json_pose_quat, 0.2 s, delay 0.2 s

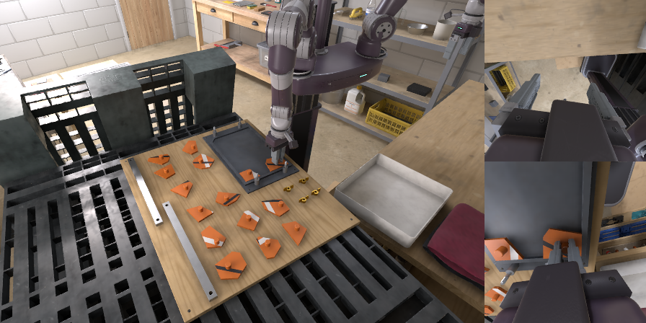R 206 -343 944, 0 0 -100, -17 99 0, 15. L 219 508 1206, 0 0 -100, 0 -100 0, 94. Base. Camera 918 -840 1672, -68 33 -65, 45 89 -1
{"right": {"position": [0.206, -0.343, 0.944], "rotation": [0.002, 0.084, -0.996, 0.001], "gripper": 0.015}, "left": {"position": [0.219, 0.508, 1.206], "rotation": [0.001, -1.000, 0.000, 0.001], "gripper": 0.094}, "base": [0.000, 0.000, 0.000]}

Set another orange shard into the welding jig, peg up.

{"right": {"position": [0.206, -0.342, 0.942], "rotation": [0.003, 0.084, -0.996, 0.000], "gripper": 0.000}, "left": {"rotation": [0.001, -1.000, 0.000, 0.000]}}
